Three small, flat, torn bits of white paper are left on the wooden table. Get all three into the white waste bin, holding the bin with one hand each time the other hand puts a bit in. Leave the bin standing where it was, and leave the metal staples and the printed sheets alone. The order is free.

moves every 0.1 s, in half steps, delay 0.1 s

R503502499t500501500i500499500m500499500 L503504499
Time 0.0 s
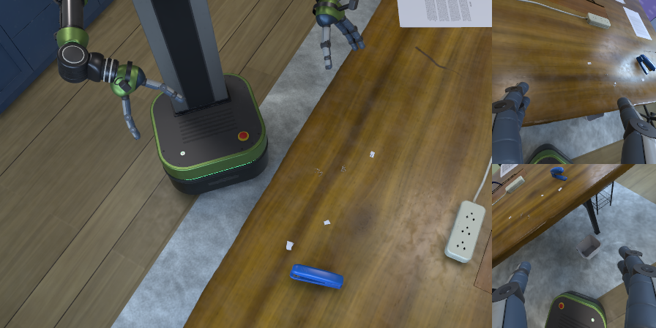C559 R426725429551574456419525446126t500425646i512574647m488574647e376662523 L551724470532573440435470430126t500575645i512426647m488426647e474661549

R509496492499504502500t500509500i500491500m500491500 L498496487501502498500
R518486483501512503500t500512500i500488500m500488500 L491480470501506498500
R531474468502522507500t500511500i500489500m500489500 L480458443502510494500
R541462456503532509500t500510499i500490499m500490499 L472440422502516492500
R550452447503538511500t500511500i500489500m500489500 L465428405501520490500
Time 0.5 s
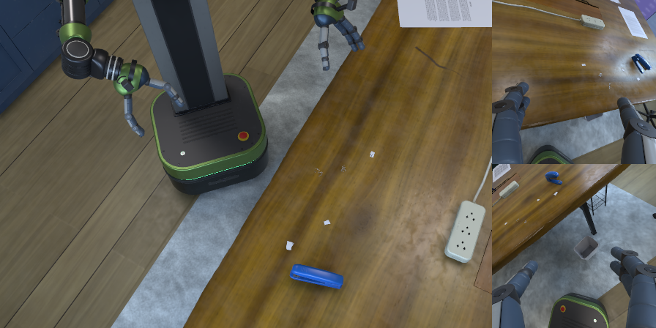C559 R429722425546575453414523454107t500437646i512561647m488561647e376662524 L548719464531573439432472432126t500575645i512426647m488426647e474661550

R556446444501540511500t500511500i500489500m500489500 L465422399501520490500
R556444442501540511500t500512500i500488500m500488500 L463420398501520490500
R556444442501542509500t500511500i500489500m500489500 L463418398501520490500
R556444442503542509500t500511500i500489500m500489500 L461420397501522492500
R559444441503542509500t500511500i500488500m500488500 L463420398501522492500
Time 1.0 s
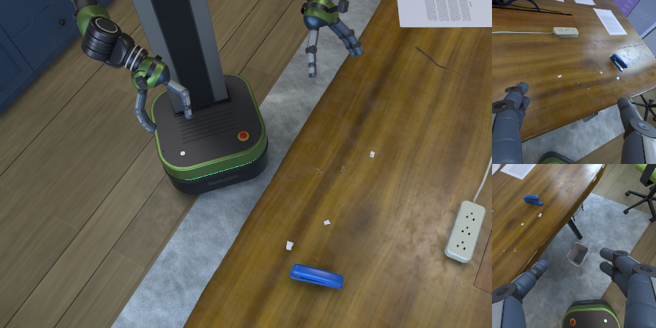C559 R441708412520580443402515486071t500456646i512543647m488543647e377662516 L539699440527571436419480444126t500575645i512426647m488426647e482662547

R559444441503542511500t500512500i500488500m500488500 L463420398501520492500
R559444441501542511500t500512500i500488500m500488500 L463418398501520490500
R556446442501542511500t500501500i500499500m500499500 L462420396501520490500
R556446442503542511500t500508498i500494499m500494499 L462420396501522490500
R554448444503540509500t500505500i500495500m500495500 L463420398501522490500
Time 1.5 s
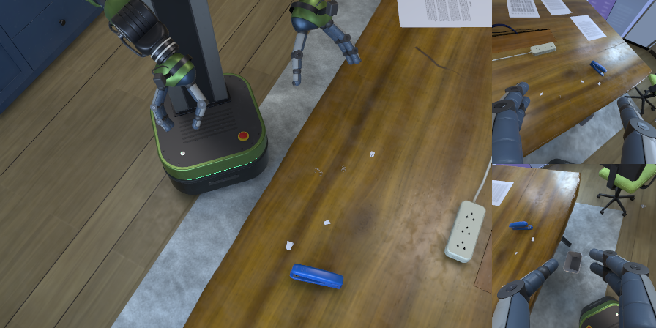C559 R451697400497581441401507515048t500467646i512532647m488532647e386661504 L531682419523570433411487456126t500575645i512426647m488426647e489661536

R552450447501538509500t500508499i500494499m500494499 L463418398501522490500
R544460455501532509500t500515496i500488497m500488497 L463418398501520490500
R534470467500524506500t500503499i500497499m500497499 L463418398501520490500
R519484481501514504500t500497501i500501501m500501501 L463420398501520490500
R509494490 L461420397503520490500
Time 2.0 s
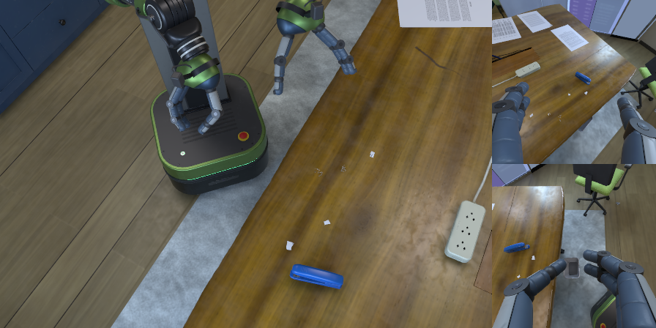C559 R460687390477581446408500539029t500477644i512523645m488523645e402654489 L521662395518569430404496472126t500575645i512426647m488426647e498655511

L461418397503520490500
L461418397501520490500
L463418398501520490500
L463420398501520490500
L466420401503520490500
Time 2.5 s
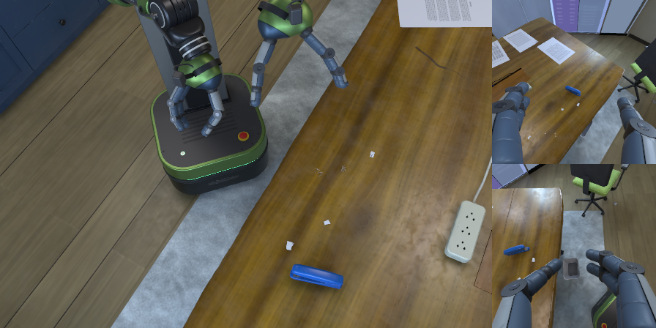C559 R460686390477581446408500540036t500473645i512526647m488526647e402654489 L512643372513569429401504486126t500575645i512426647m488426647e502641488

L467424406503520490500
L473436420501516492500
L479454441500512494500
L489476463
L497490482
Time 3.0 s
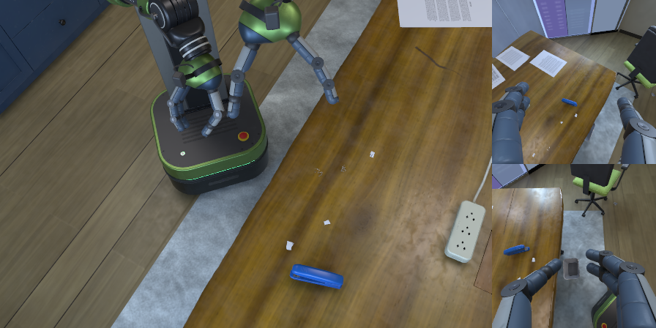C559 R460686390477581446408500540036t500473645i512526647m488526647e402654489 L506630357509570429401510497126t500575645i512426647m488426647e502627473

hold
hold
hold
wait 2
R503506497
R505508497 L506508495
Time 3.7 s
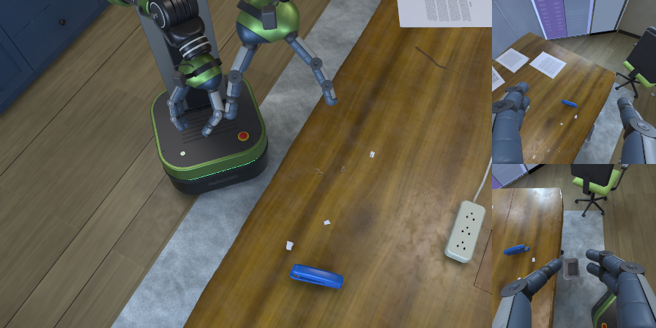C559 R461686390477581446408500540036t500473645i512526647m488526647e402654489 L505629356509569429401510498126t500575645i512426647m488426647e502625471

R506508495 L508508494
hold
L506506495
hold
hold
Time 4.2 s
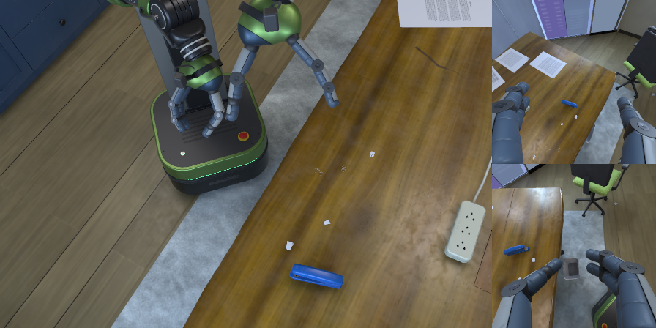C559 R461687390477581446408500540036t500473645i512526647m488526647e403654488 L506629356509569429401510498126t500575645i512426647m488426647e502624471

hold
R504506499
R504510499 L503510497
R505516497e489518509 L503516497e489516501
R503524497e487528508 L503526497e489526501
R503534497e487540506 L503534497e490536499
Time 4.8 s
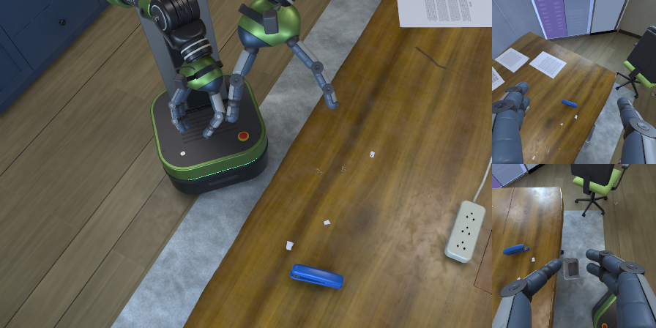C559 R461688390477581446408500540036t500473645i512526647m488526647e403654489 L506631356509569429401510498126t500575645i512426647m488426647e502625472

R503540497e487546508 L503540497e492542499
R503548499e487552508 L503548497e491550501
R503554499e487556508 L503554497e491554501
R503562499e487558508 L505562497e491558503
R505566497e487558508 L505566497e491560503
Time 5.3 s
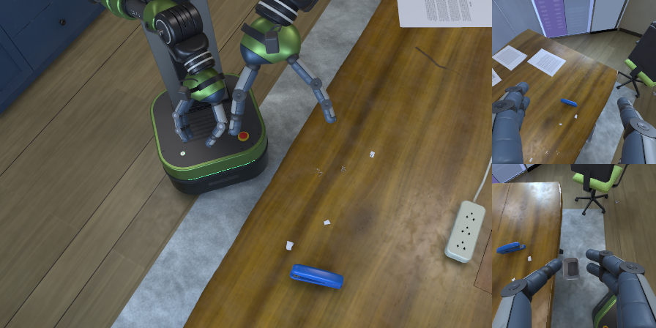C559 R461697390477581446408500540036t500473645i512526647m488526647e402663489 L506640356509569429401510498126t500575645i512426647m488426647e502634472

R505564497e489558509 L505564497e491558503
R503558497e489558509 L503558497e491556501
R503554497e489558509 L503554497e491554501
R503552499e489558509 L503554497e491554501
R503554499e489556509 L503554497e491554501
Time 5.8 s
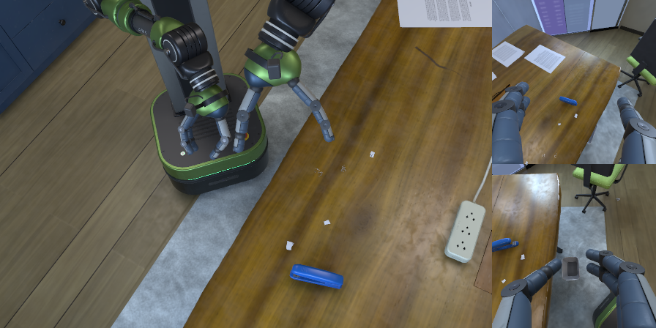C559 R461711390477581446408500540036t500473645i512526647m488526647e402677489 L506654356509569429401510498126t500575645i512426647m488426647e502648472

R503552499e489556509 L503552497e491554501
R503554499e489556507 L503554497e491554501
R503556497e489556507 L503556497e491556501
R503556497e489556507 L503556499e491556501
R503554497e489556507 L503554499e491554501
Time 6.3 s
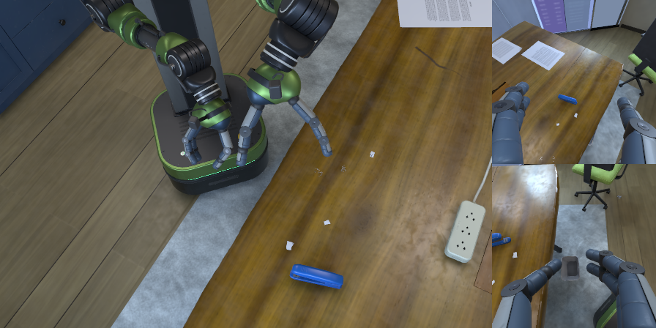C559 R461723390477581446408500540036t500473645i512526647m488526647e402688489 L506665356509569429401510498126t500575645i512426647m488426647e502659472

R504550499e489556507 L503552499e491554501
R504554499e489556507 L503556497e491554501
R503556499e489556507 L503556497e491554501
R503556499e489556507 L503556497e491554501
R503552499e489556507 L503552497e492554499
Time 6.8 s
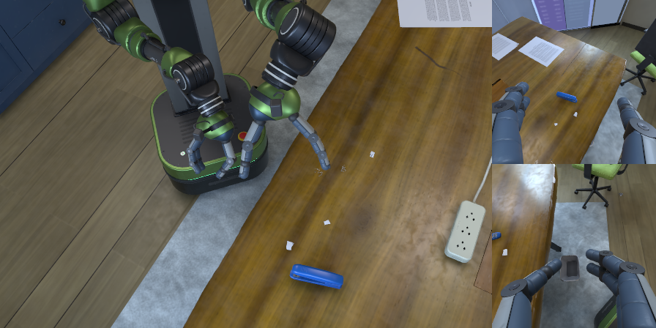C559 R461734390477581446408500540036t500473645i512526647m488526647e402699489 L506676356509569429401510498126t500575645i512426647m488426647e502670472

R503552499e489556507 L503552497e492554499
R503556499e489556507 L503554497e491554501
R503556499e489556507 L503556499e491554501
R503554497e489556507 L503556499e491554501
R503550497e490556505 L503552499e492554499
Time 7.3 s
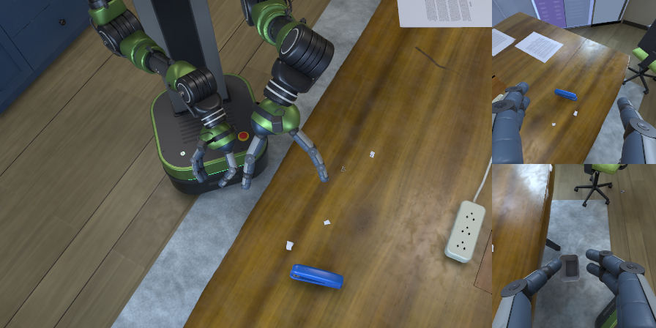C559 R461744390477581446408500540036t500473645i512526647m488526647e402708489 L506686356509569429401510498126t500575645i512426647m488426647e502679472

R503554497e490556505 L503554497e492554499
R503556499e489556507 L503556497e492554499
R503556499e489556507 L503556497e492554499
R503554499e489556507 L503554497e492554499
R503554499e489556507 L503554499e494554500
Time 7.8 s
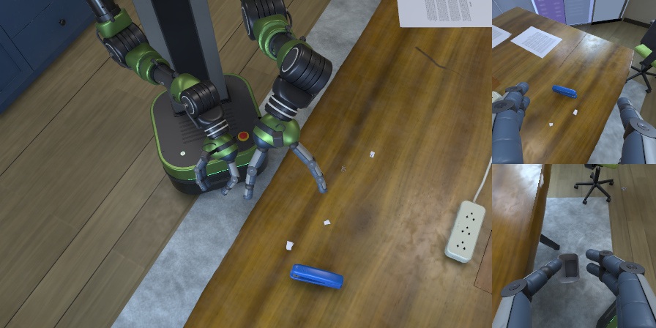C559 R461755389477581446408500540036t500473645i512526647m488526647e402719489 L506698355509569429401510498126t500575645i512426647m488426647e502690472

R503554499e489556507 L503554499e493554502
R503554499e491554508 L503554499e493554502
R503552499e492554506 L503552497e494552500
R503552499e492554506 L503554497e494552500
R503552499e492554506 L503554497e494552500
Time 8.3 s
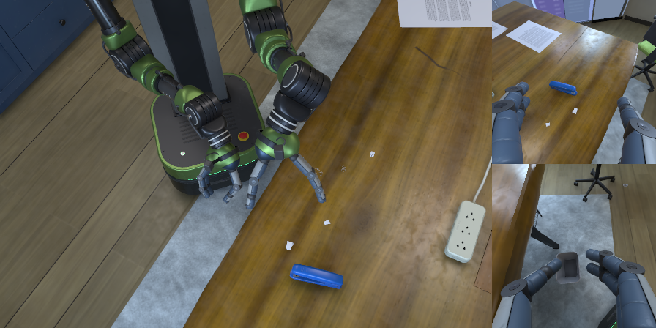C559 R461767390477581446408500540036t500473645i512526647m488526647e402733489 L506710355509569429401510498126t500575645i512426647m488426647e502704472

R503554499e492554506 L503554499e494552500
R503554499e492554506 L503554499e494552500
R503554499e492554506 L503554499e494552500
R503552499e492554506 L503554497e494552500
R503548499e492554506 L503548497e494550498
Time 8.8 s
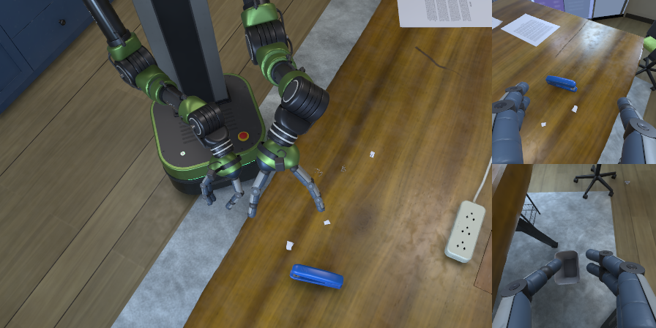C559 R461777390477581446408500540036t500473645i512526647m488526647e402742489 L506720356509570429401510498126t500575645i512426647m488426647e502713472

R503542499e492554504 L503542499e495548496
R503534499e492544504 L503532499e494540498
R503524499e492532504 L503524499e494528498
R503514499 L503516499
hold
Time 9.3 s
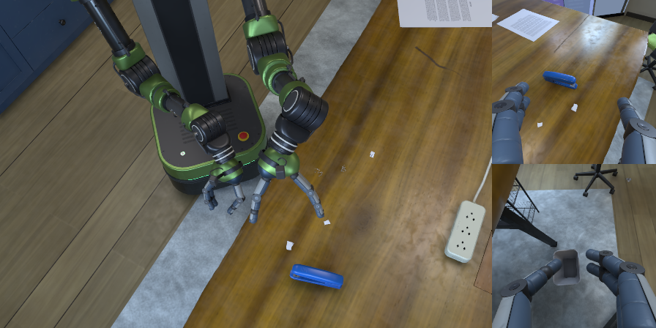C559 R461784390477581446408500540036t500473645i512526647m488526647e402751489 L506726355509569429401510498126t500575645i512426647m488426647e502722471

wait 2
L503506497
R503508499
hold
R503512499e492512506 Le494506498
R503514499e492516506
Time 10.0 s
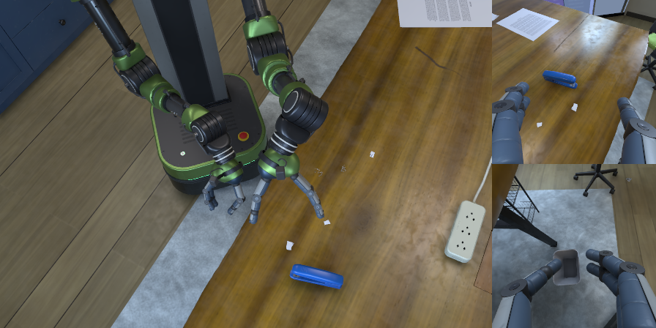C559 R461784390477581446408500540036t500473645i512526647m488526647e402752489 L506727355509569429401510498126t500575645i512426647m488426647e502722472

R501518498e492520506
R501518498e492520506 Le494512494
R503522499e492522506 Le494512494
R503524499e492526506 Le494514494
R503528499e492528506 Le494516492
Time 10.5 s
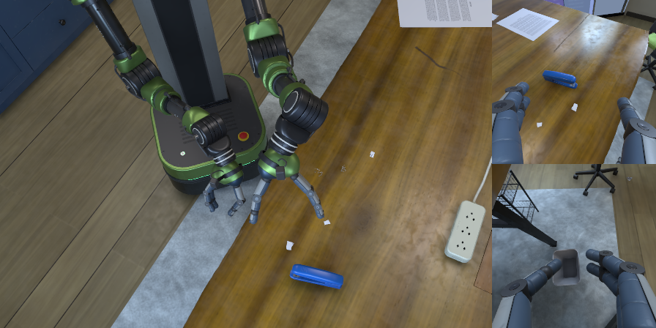C559 R461787390477581446408500540036t500473645i512526647m488526647e402755489 L506727355509569429401510498126t500575645i512426647m488426647e502724471

R503530499e492532506 L503502499e494518492
R503534499e492534506 Le495518490
R503536499e492536506 Le495520490
R503538499e492540506 Le495520488
R503540499e492542506 Le495520488
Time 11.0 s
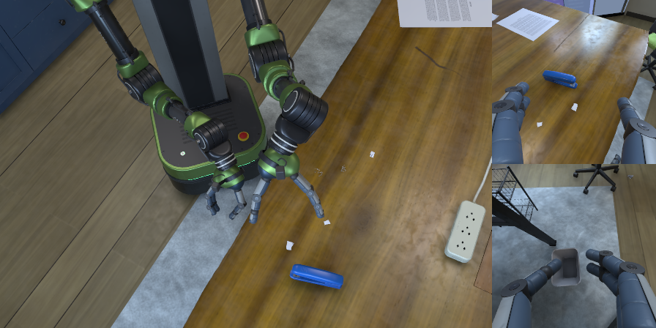C559 R461793390477581446408500540036t500473645i512526647m488526647e402761489 L506727356509570429401510498126t500575645i512426647m488426647e502728469

R503542499e492544506 Le496522486
R501544498e492546506 Le496522486
R501548498e492548506 Le497522484
R501550498e492550504 Le497522484
R503552499e492552504 Le497522484
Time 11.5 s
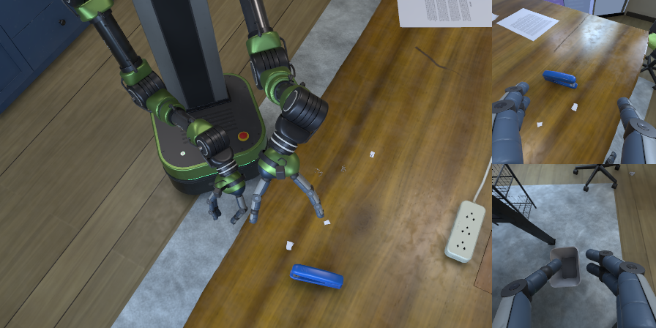C559 R461803389477581446408500540036t500473645i512526647m488526647e402772489 L506727356509569429401510498126t500575645i512426647m488426647e503733466

R503552499e492552504 Le497522484
R503554499e492552504 Le497522484
R503556499e492552506 Le497520484
R503558499e492552506 Le497520484
R503558499e492552506 L501504496e497518484
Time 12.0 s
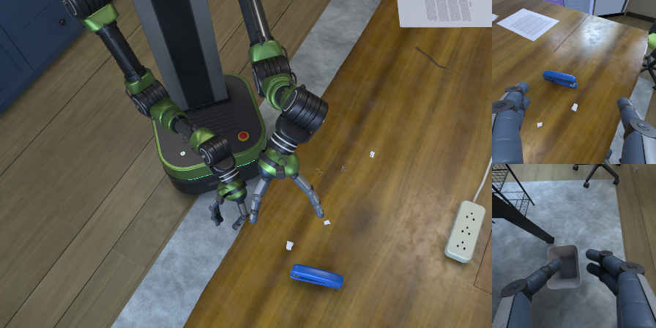C559 R461813389477581446408500540036t500473645i512526647m488526647e402780489 L506727356509569429401510498126t500575645i512426647m488426647e504737463

R503558499e492552506 Le497518484
R502556501e492554506 Le497518484
R500556500e492554506 Le497518484
R503554499e492554504 Le497516484
R503554499e494554505 Le497516484
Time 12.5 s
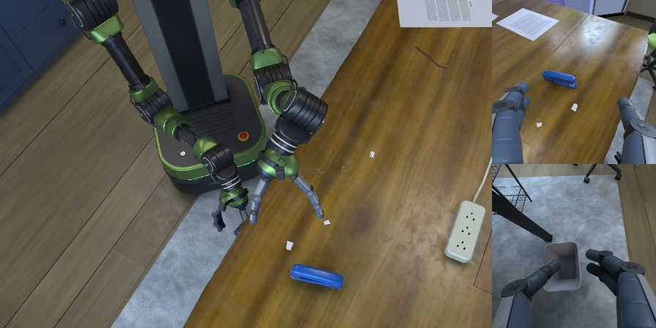C559 R461825390477581446408500540036t500473645i512526647m488526647e402791489 L506727355509570429401510498126t500575645i512426647m488426647e505741460

R503554499e494554505 L503504499e497516484
R501556498e492554504 Le496514486
R501554498e492554504 Le496512486
R501554498e494554505 Le496512486
R503554499e494554505 Le496512486
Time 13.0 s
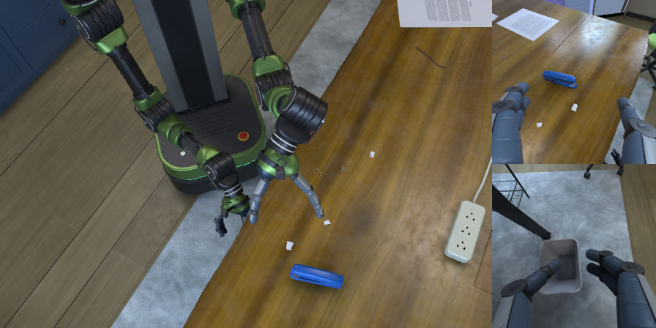C559 R461836389477581446408500540036t500473645i512526647m488526647e402802489 L506727355509569429401510498126t500575645i512426647m488426647e505745457

R502554501e494554505 Le495510488
R502554501e494554505 Le495510488
R502554501e494554505 Le495508488
R503554499e495554503 Le495508490
R501554498e495554503 Le495506490
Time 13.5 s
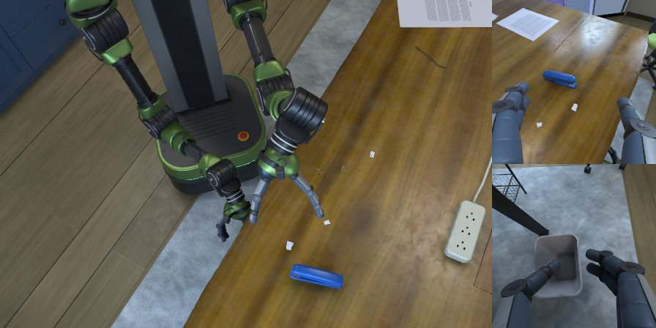C559 R461848390477581446408500540036t500473645i512526647m488526647e402814489 L506727355509570429401510498126t500575645i512426647m488426647e506747455

R501554498e495554503 Le495506490
R501554498e494554505 L503504499e494506492
R503554499e494554505 Le494504492
R503554499e495554503 Le494504494
R502552501e495554503 Le494502494
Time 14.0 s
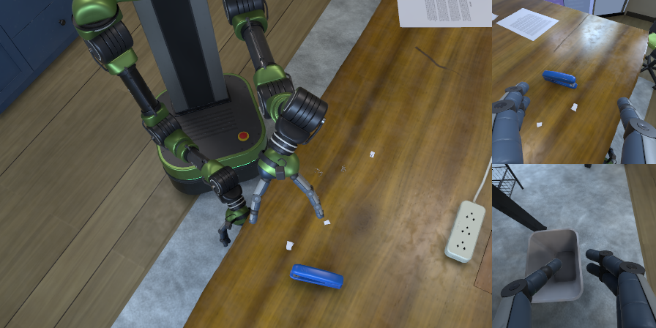C559 R461860389477581446408500540036t500473645i512526647m488526647e402827489 L506727355509570429401510498126t500575645i512426647m488426647e506749453

R500550500e495554503 Le493502496
R500548500e495554503 Le493500496
R501548498e495554503 Le492500498
R503546499e495550503 L503504499e492498499
R503542499e495546503 Le492498499
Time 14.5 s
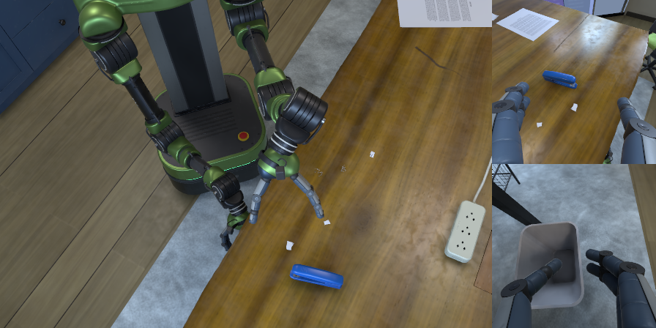C559 R461870389477581446408500540036t500473645i512526647m488526647e402839489 L506727355509570429401510498126t500575645i512426647m488426647e506750453

R502540501e495540503 Le492498499
R500538500e495536503 Le491496501
R500536500e495534503 Le491496501
R501532498e495532503 Le491496501
R503530499e495528503 Le491496501
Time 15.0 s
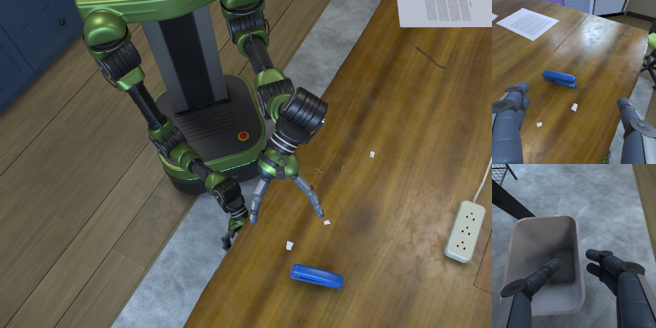C559 R461877389477581446408500540036t500473645i512526647m488526647e402845489 L506727355509570429401510498126t500575645i512426647m488426647e506749453

R503528499e495524503 L503506499e491496501
R502526501e495522503 Le491496501
R500522500e495520503
R500518500e495518503
R501516498e495514503
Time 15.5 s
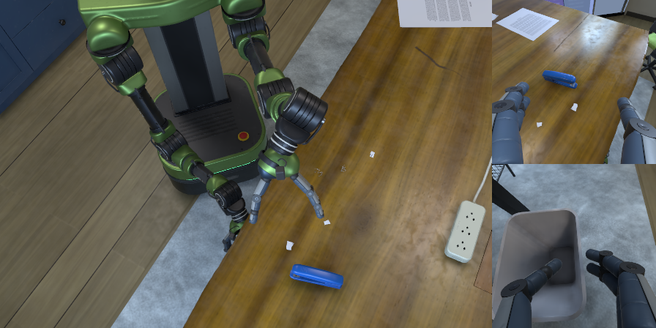C559 R461882389477581446408500540036t500473645i512526647m488526647e402850489 L506727356509570429401510498126t500575645i512426647m488426647e506749454

Re495510503
R501510498
hold
R502506501
hold
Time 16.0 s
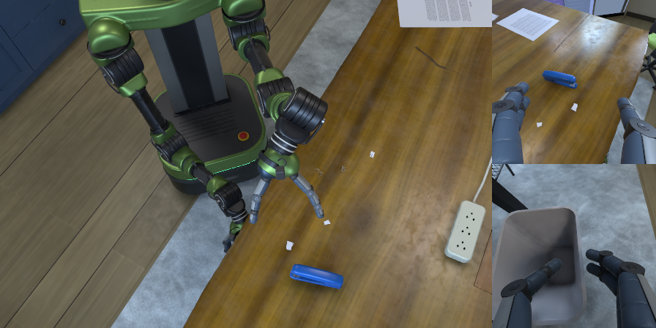C559 R461884389477581446408500540036t500473645i512526647m488526647e402852489 L506727356509569429401510498126t500575645i512426647m488426647e506748454

hold
hold
R492520491i500499500m500499500
R486536483t500505499i500496499m500496499
R483554476t500503500i500496500m500496500
R484564476t500504500i500495500m500495500
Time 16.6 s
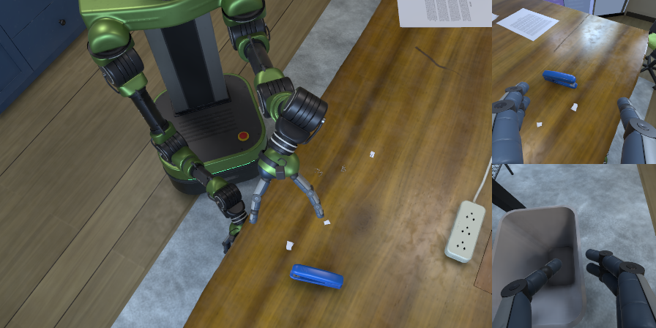C559 R460887388477581446408500540034t500474645i512525647m488525647e401852489 L506727356509569429401510498126t500575645i512426647m488426647e506749454

R488570479t500504500i500496500m500496500
R491572482t500504500i500495500m500495500
R496560486t500504500i500495500m500495500
R497546491t500504500i500495500m500495500
R499528496t500504500i500495500m500495500
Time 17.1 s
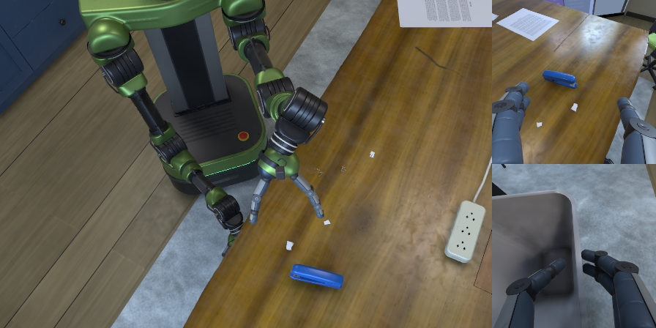C559 R457900384477581446408500540021t500480645i512518646m488518646e401851487 L506727356509569429401510498126t500575645i512426647m488426647e506749454

Rt500504500i500495500m500495500
Rt500504500i500495500m500495500
Rt500504500i500495500m500495500
Rt500504500i500495500m500495500
Rt500504500i500495500m500495500
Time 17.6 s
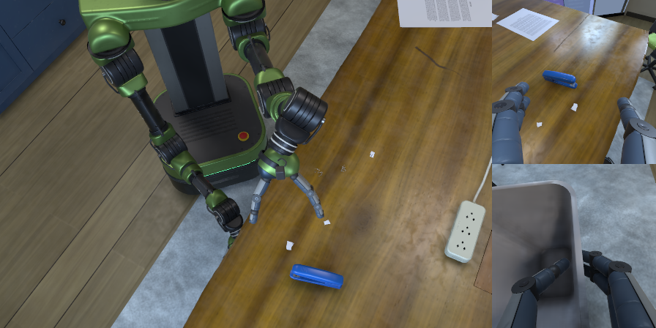C559 R457903383477581446408500540009t500486645i512511647m488511647e401851487 L506727356509569429401510498126t500575645i512426647m488426647e506749454

Rt500504501i500500499m500495500
Rt500504501i500501500m500495500
Rt500505500m500499500
R501504498t500504498i500497499m500496498
Rt500512494i500490496m500489495
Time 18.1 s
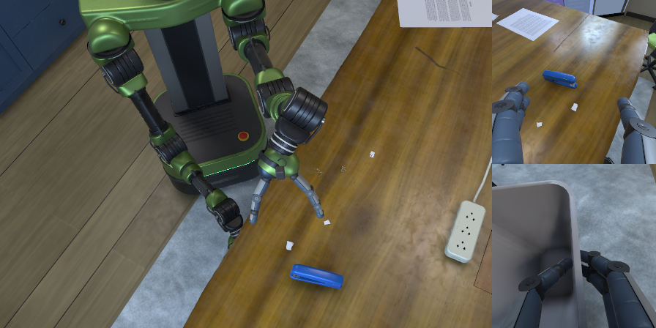C559 R457903383477581446408500540001t500491646i512510647m488508648e401851487 L506727356509569429401510498126t500575645i512426647m488426647e506749454

Rt500519489i500484493m500482491
R500504500t500521487i500483492m500480490
Rt500521488
R499504502
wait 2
R500502500
hold
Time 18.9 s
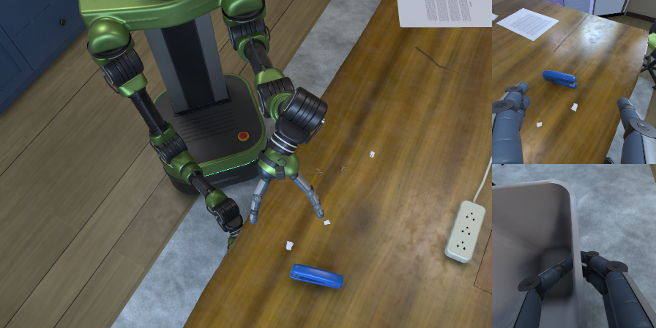C559 R457903383477581446408500540000t500493644i512508646m488506647e401851487 L506727356509569429401510498126t500575645i512426647m488426647e506749454

hold
R500498500498498493500
R500494500496496486500
R497486501491492476500
R498478499487492469500
R497474501486490464500
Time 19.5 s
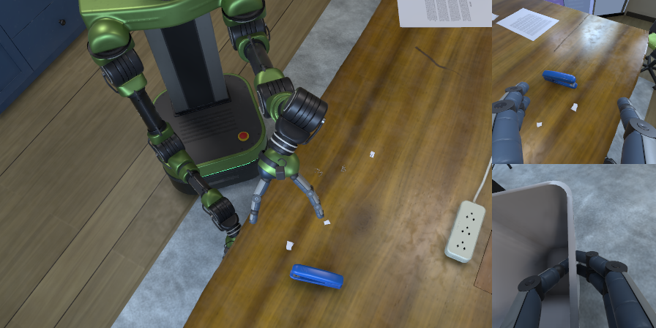C559 R457902384486581443408510537000t500492645i512507645m488506647e398853489 L506727356509569429401510498126t500575645i512426647m488426647e506749454

R496470499484492464500
R497462501487492469500i500487494m500480490
R497454501491494476500
R500452500494496486500
R501460498
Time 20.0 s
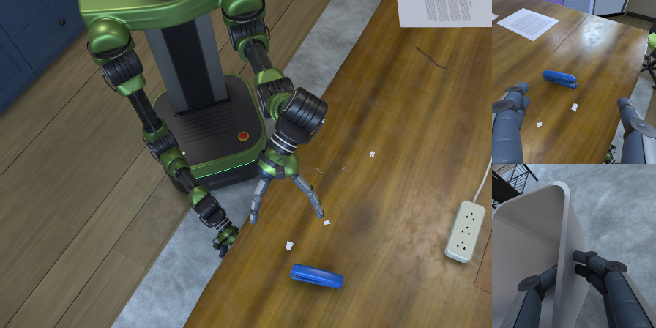C559 R457893384508576436411534529000t500491645i512506645m488506647e390856496 L506727356509569429401510498126t500575645i512426647m488426647e506749454

R501476498
hold
Rt500522487i500488495
hold
hold
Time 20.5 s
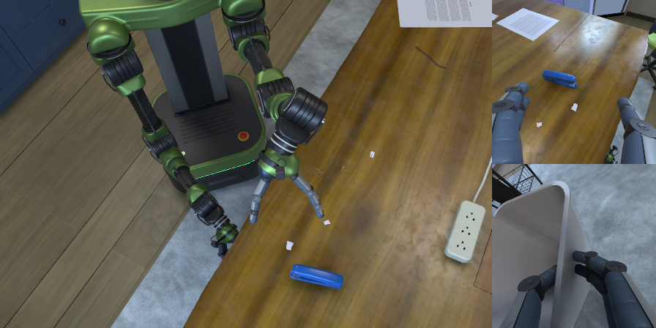C559 R457888383509576435411536529000t500491645i512506645m488506647e390856496 L506727356509569429401510498126t500575645i512426647m488426647e506749454

hold
R502500501
R502496501
R502492501e496494505 L503506497e492500498
R500490500e496488505 Le493500496
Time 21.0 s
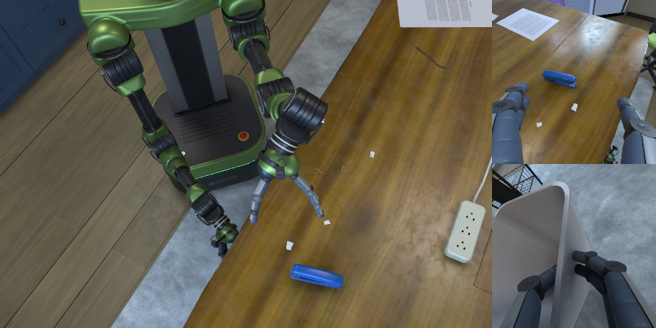C559 R457888384509576435411536529000t500491645i512505645m488506647e390856496 L506727355509569429401510498126t500575645i512426647m488426647e506749454

R500488500e496484505 Le493502496
R500486500e496482505 Le493502496
R502482501e496480505 Le493502496
R502478501e497476503 Le493502496
R502474501i500489495m500480489e497474503 Le493502496
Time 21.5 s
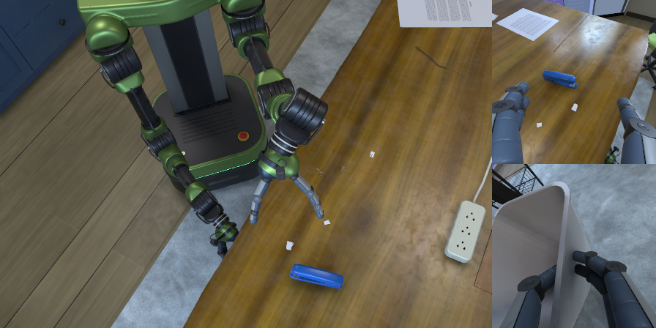C559 R457884384509576435411536529000t500491645i512505645m488506647e390853496 L506727355509569429401510498126t500575645i512426647m488426647e506749454

R500472500e497470503 Le493502496
R500468500e496468505 Le493500496
R500466500e496464505 Le493500496
R502464501e497462503 Le493500496
R503462499e497460503 Le492500498
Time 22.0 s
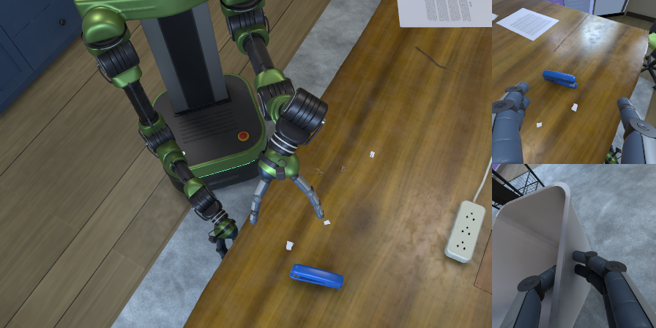C559 R456877384509576435411536529000t500491645i512505645m488506646e390846497 L506727355509569429401510498126t500575645i512426647m488426647e506750453

R503460499e497458503 Le492498498
R502456501e496456505 Le492498499
R502454501e496454505 Le492496499
R502452501e496452505 Le491496501
R500452500e496450505 Le491494501
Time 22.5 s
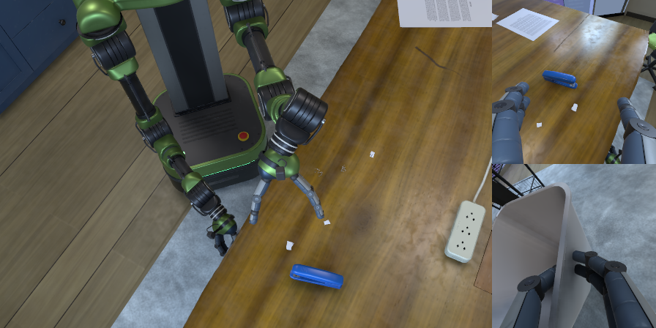C559 R457866384509576435411536529000t500491645i512505645m488506646e390834496 L506727355509569429401510498126t500575645i512426647m488426647e506750453

R500450500e496450505 Le491494503
R500450500e496450505 Le491494503
R503448499t500523486i500490496m500481490e496450505 Le490492505
R503446499e496450505 Le490490505
R503444499e496450505 Le490490505
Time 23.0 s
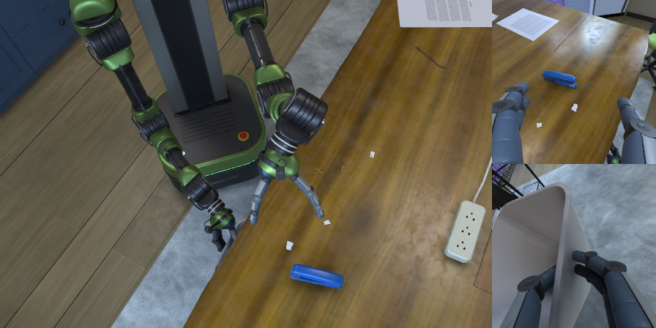C559 R457855384509576435411536529000t500491645i512506645m488506646e390825496 L506727355509569428401510498126t500575645i512426647m488426647e506749454

R502444501e496450505 Le489490507
R502444501e496450505 Le489488507
R502446501e496450505 Le489488507
R502450501e494450505 Le489488509
R502452501e494450505 Le489486509
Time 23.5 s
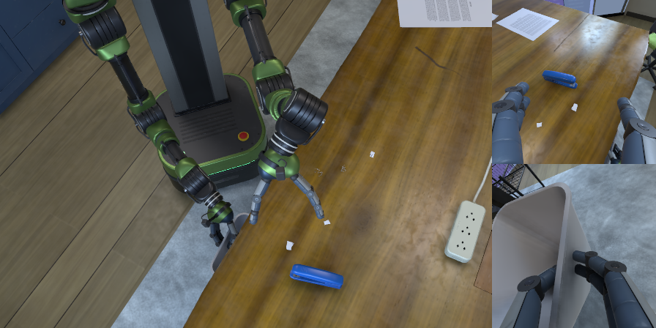C559 R457842384509576435411536529000t500491645i512506645m488506646e390813496 L506727355509569429401510498126t500575645i512426647m488426647e506747456

R501452498e494450505 Le489486509
R501452498e494450505 Le489486509
R501452498e494450505 Le488484511
R502450501e494450506 Le488484511
R502450501e494450506 Le490482512
